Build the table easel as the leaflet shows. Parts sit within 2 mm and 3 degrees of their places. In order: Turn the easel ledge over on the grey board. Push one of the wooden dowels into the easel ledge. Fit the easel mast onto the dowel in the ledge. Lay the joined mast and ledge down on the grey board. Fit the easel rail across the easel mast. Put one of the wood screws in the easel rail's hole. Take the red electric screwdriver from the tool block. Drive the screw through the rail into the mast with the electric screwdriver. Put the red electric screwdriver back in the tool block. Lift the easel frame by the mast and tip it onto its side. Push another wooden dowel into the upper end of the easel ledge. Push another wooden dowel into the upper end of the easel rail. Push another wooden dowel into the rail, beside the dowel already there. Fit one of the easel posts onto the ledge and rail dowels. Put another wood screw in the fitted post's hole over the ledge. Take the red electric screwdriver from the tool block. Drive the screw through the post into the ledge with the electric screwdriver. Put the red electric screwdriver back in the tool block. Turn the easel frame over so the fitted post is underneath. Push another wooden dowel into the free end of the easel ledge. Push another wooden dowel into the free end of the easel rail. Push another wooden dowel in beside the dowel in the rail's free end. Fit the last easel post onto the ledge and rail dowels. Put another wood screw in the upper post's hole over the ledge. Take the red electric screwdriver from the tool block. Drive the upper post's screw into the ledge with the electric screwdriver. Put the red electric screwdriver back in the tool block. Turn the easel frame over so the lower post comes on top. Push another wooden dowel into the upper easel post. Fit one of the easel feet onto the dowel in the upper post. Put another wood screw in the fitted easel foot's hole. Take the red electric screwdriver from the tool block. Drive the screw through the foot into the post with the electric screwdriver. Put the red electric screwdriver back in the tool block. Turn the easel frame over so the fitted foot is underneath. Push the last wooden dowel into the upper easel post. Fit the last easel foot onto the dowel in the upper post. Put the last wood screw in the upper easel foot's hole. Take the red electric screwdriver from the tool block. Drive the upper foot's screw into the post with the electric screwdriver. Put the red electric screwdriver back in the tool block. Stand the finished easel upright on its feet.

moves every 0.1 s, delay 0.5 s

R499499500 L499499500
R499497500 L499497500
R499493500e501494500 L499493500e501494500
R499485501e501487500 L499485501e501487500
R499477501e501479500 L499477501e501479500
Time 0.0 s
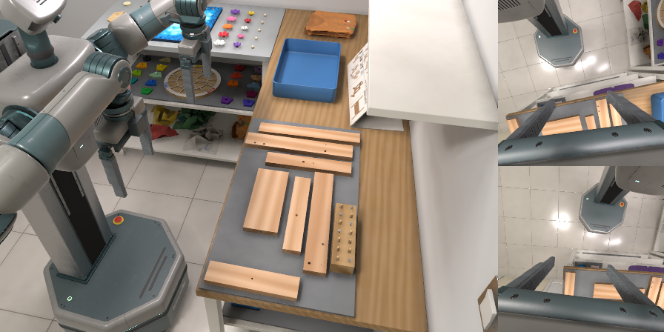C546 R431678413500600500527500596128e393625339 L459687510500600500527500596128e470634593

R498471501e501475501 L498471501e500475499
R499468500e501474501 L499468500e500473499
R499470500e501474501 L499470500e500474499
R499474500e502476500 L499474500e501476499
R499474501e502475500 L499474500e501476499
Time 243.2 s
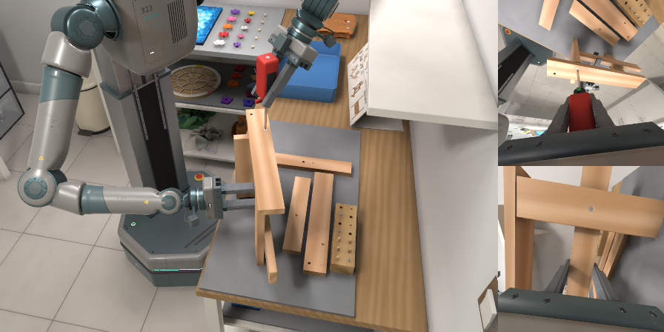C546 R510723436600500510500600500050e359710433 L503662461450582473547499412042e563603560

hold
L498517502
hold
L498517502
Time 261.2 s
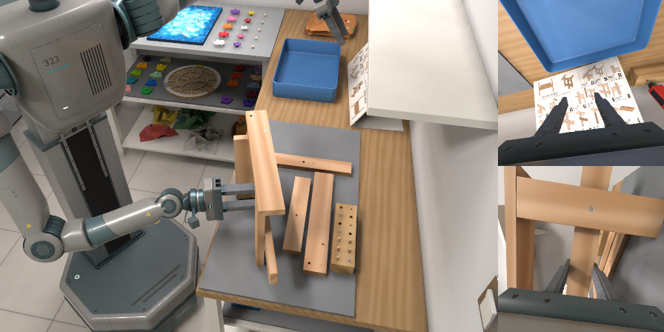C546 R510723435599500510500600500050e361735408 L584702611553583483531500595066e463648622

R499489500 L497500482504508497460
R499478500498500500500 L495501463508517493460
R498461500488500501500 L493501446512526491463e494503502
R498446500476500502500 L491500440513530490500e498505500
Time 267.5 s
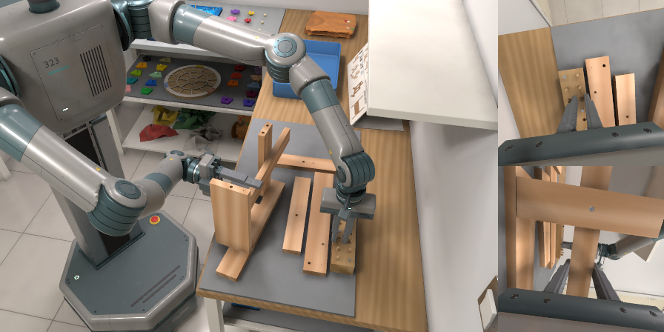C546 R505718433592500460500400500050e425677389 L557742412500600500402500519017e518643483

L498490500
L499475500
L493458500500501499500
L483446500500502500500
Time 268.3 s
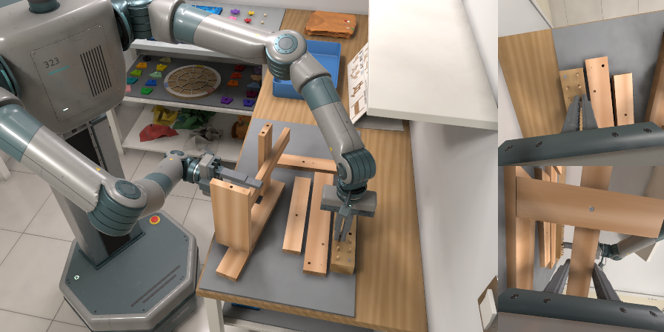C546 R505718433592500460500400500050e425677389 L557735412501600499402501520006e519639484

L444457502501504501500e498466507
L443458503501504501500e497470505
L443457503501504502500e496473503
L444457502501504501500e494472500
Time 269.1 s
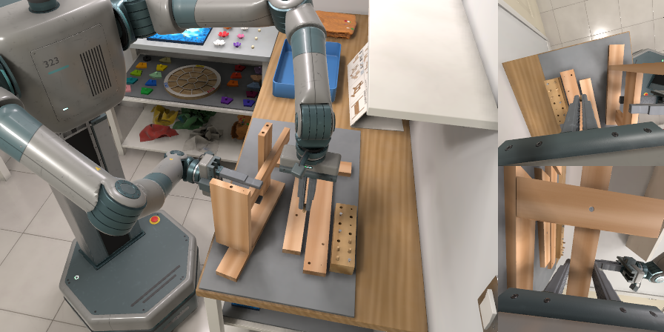C546 R505718433592500460500400500050e425677389 L527703412501600501404501529006e521613494

L447456500500504500500
L449458499500503500500
L456469498499503500500
L467486498499503500500
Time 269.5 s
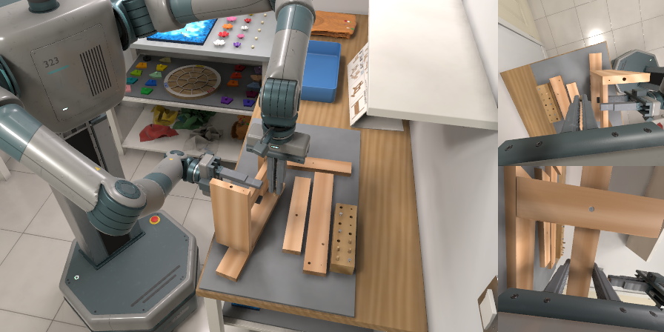C546 R505718433592500460500400500050e425677389 L508688413500600501406500533006e518602494

L480500499
L490504499
hold
R499498500
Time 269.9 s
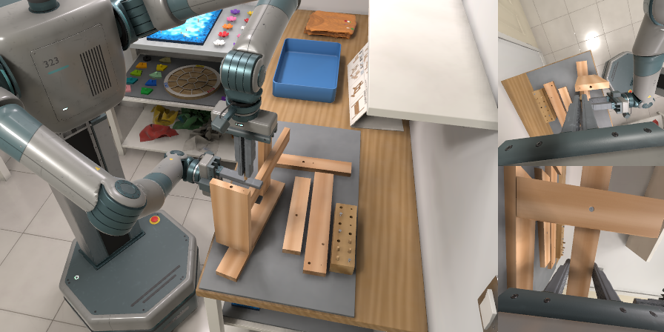C546 R505718433592500460500400500050e425677389 L491674412501600500407501537006e513592492

hold
hold
hold
hold
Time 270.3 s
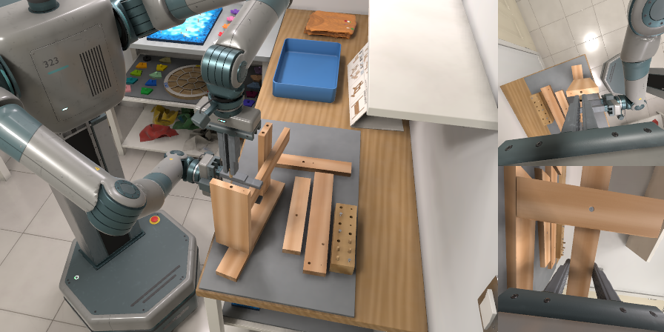C546 R505718433592500460500400500050e425677389 L486675412501600500408501539006e513592491

L498507500
L498514500e501506495
L498518499
L498516499
L498512499
L498509500
L498507500
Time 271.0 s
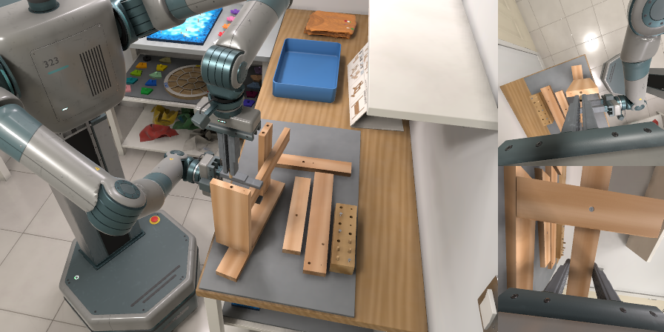C546 R505718433592500460500400500050e425677389 L486676412500600500408501539006e513593491

L498507501
L498506501
L498506500
L498506500
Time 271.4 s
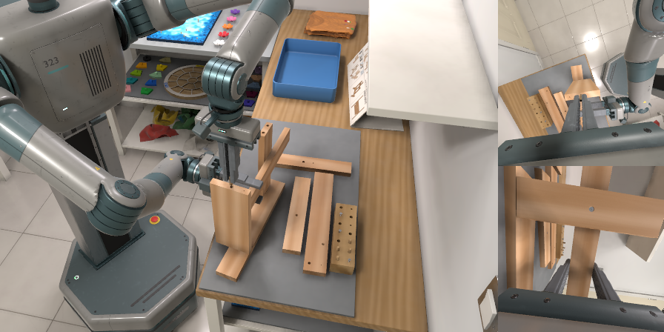C546 R505718433592500460500400500050e425677389 L486681411500600500408501539006e513594489

hold
hold
hold
L498501500500500500510
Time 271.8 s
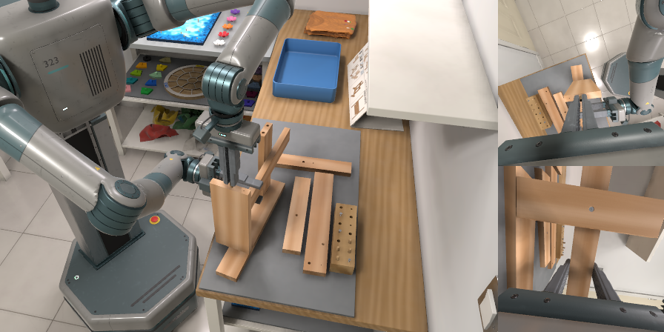C546 R505718433592500460500400500050e425677389 L486683411501600499408501539006e514595489

L498500500500500500509
L498499500
L498496500
L498488501
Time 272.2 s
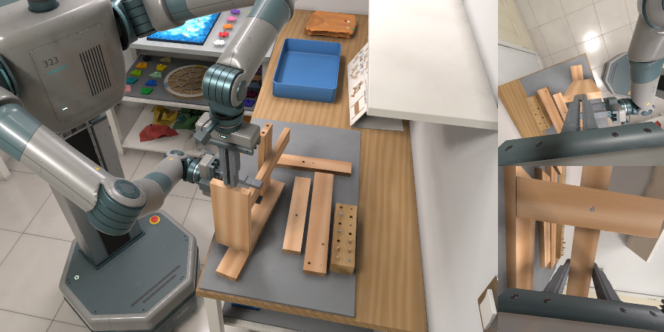C546 R505718433592500460500400500050e425677389 L486684411501600500408501539006e514596489

L497481501
L492482503500500501500
L487489505
L488500505
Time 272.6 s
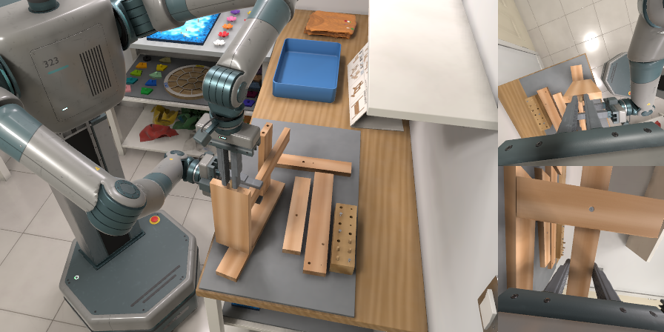C546 R505718433592500460500400500050e425677389 L486685411501600500408501539015e514596489

L492506503
L496509501
L498509500
L498508500
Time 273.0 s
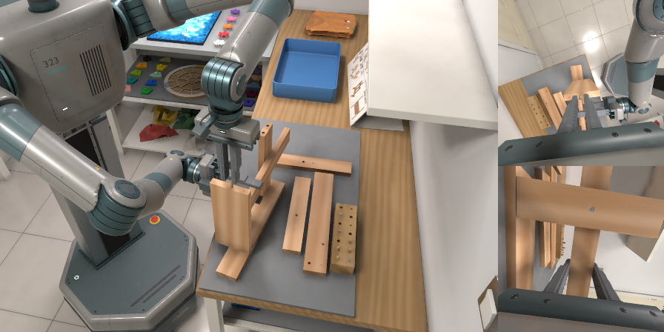C546 R505718433592500460500400500050e425677389 L485680412500600500408500539015e513594490

L498509500
L498512500
L498513500e500506495
L498514500
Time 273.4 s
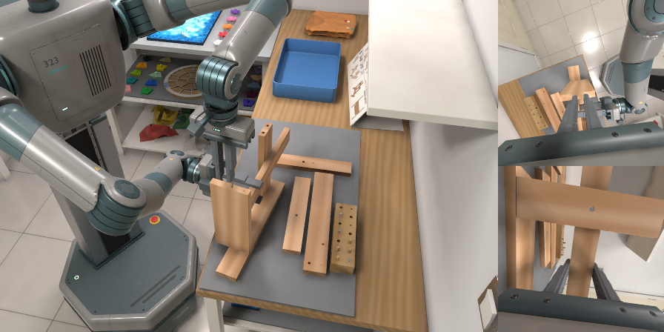C546 R505718433592500460500400500050e425677388 L483682413500600500408500539015e514595490

L497515501
L497517501
L497518501
hold
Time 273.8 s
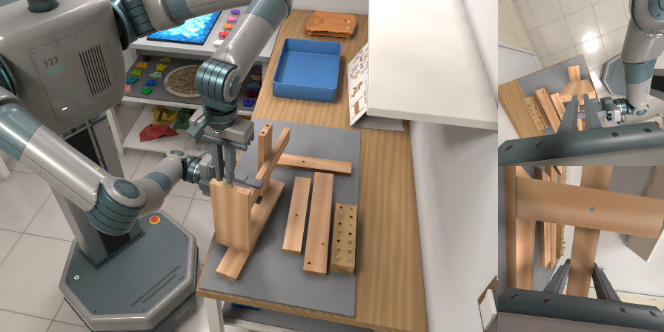C546 R505718433592500460500400500050e425677388 L483683413500600499408501539015e514595489

hold
hold
L498497501501500501500
L502484501
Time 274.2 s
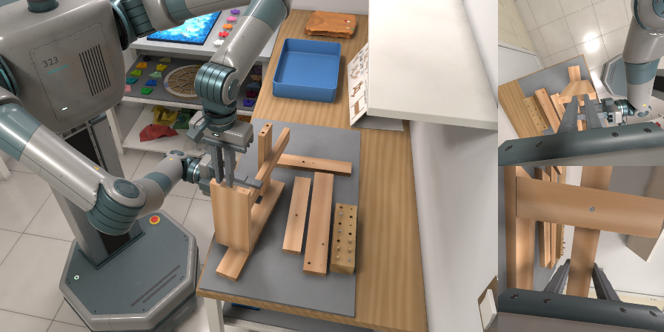C546 R505718433592500460500400500050e425677388 L483685413501600499408501539015e513595489

L519485503504499500500
L539493507508498499500
L553512509509498499500
L559525506508498499500e508522497
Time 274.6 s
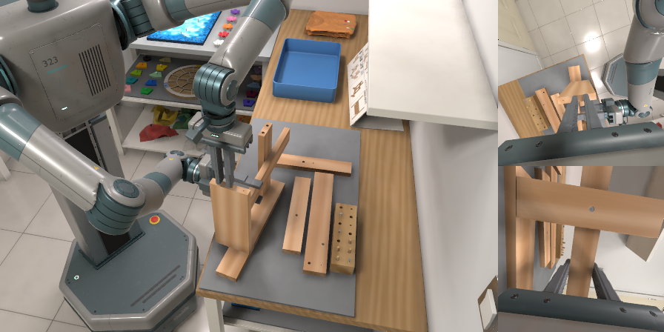C546 R505718433592500460500400500050e425677388 L483685413502600499408502539015e513595489

L560532503506497499500e508526495
L560534501505497499500e507528494
L559535499503497499500e506530491
L559536497501497498500e505531490
